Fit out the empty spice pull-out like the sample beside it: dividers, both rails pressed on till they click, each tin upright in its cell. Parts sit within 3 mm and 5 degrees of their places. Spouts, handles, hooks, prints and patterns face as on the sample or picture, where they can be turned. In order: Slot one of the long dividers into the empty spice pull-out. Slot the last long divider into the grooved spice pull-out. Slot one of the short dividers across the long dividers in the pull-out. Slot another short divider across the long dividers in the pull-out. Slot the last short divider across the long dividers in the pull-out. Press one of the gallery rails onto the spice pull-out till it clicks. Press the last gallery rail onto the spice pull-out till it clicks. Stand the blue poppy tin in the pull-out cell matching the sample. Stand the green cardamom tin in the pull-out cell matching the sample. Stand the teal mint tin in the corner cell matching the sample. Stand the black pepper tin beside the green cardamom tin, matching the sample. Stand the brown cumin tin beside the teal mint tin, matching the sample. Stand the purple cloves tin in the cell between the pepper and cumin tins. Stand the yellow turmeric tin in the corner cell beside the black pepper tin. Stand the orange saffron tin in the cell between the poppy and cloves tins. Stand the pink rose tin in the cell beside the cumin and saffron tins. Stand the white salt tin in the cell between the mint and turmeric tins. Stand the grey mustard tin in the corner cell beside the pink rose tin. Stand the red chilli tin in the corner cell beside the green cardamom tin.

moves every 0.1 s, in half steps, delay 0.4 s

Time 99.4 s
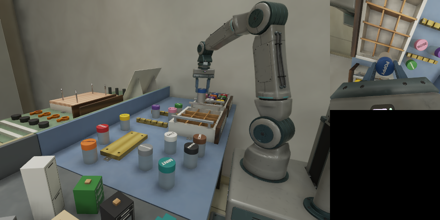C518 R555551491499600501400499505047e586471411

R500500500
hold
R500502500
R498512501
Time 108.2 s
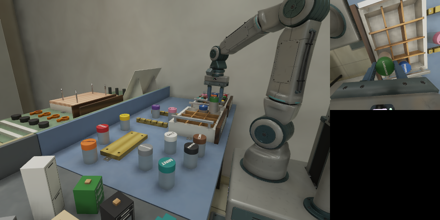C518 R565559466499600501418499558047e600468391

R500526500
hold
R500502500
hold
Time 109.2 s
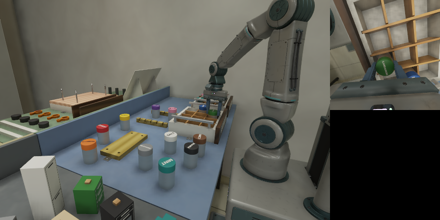C518 R565575466498600500418499557047e595468398

hold
R500482500
R500462500
R499444496
R494438490
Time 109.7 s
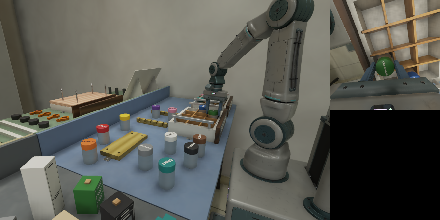C518 R565575466499600500418499557053e595468398

R480450465
R464472437
R453488415499500498500
R449496406
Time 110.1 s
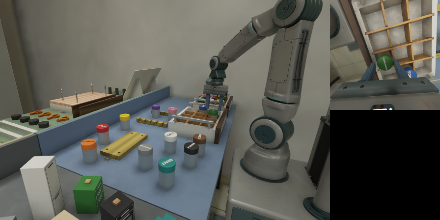C518 R565566466498600500418498557053e598468394

R446500403
R445500401500498500504
R445502401
R445502401498498501504
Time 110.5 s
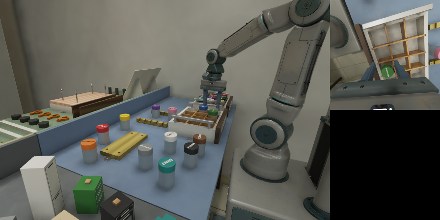C518 R557561451499600500418499557053e604468386

R443500402
R443500402498500501505
R443500402
R443500402500498500504
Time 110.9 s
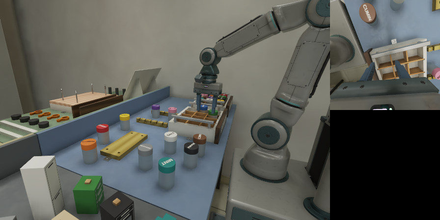C518 R545561430499600501417499556062e610470380

R443500400
R443500400
R442500403
R442500403
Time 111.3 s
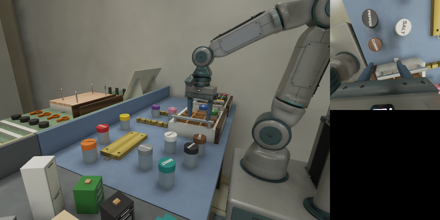C518 R533561409500600500417500556071e611470380

R441500401498498501500
R441500401
R441502401
R444504404497498503500
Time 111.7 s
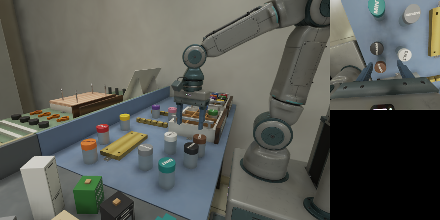C518 R521561388500600501417500556070e604469383

R452512418
R464522437
R479526463
R493524488
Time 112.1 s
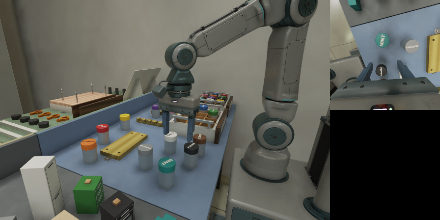C518 R509561366500600500416500555070e589468388

R500514500
hold
hold
hold
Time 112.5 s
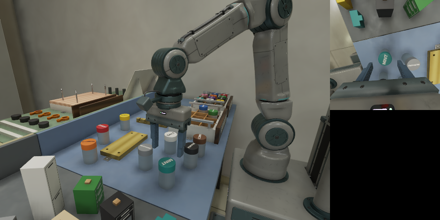C518 R502566355500600500416500554070e575470391

hold
R500512500
R501526502
R499544503
R499554503499500498500
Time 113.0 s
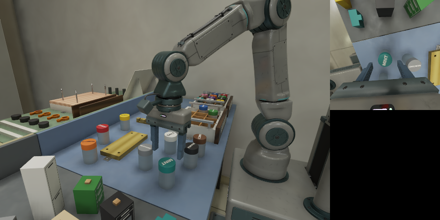C518 R502567355499600499416500554070e575471391

R498546501
R500530500
R502512499
hold
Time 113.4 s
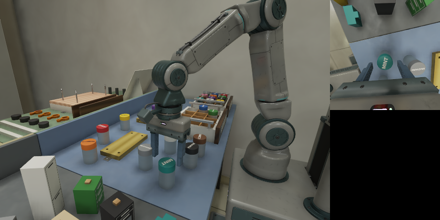C518 R502574355500600499416500554070e572471391

hold
R500500500500500500460
R500500500500500500460
R500500500500500500460
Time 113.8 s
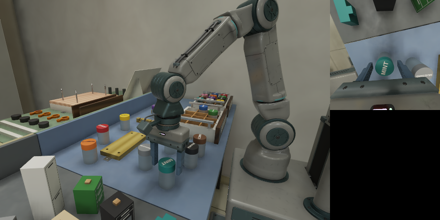C518 R502579355500600499416501554070e567473392

R500500500500500500490
R500500500500498500490
R500500500500500500490
R500500500500500500500
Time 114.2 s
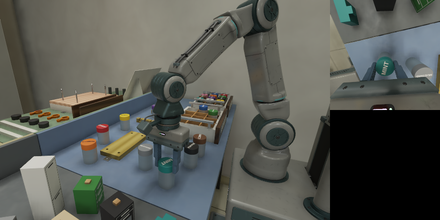C518 R502579355500600499416501554048e567473392

hold
hold
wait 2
R500484500
R501466502500502500500
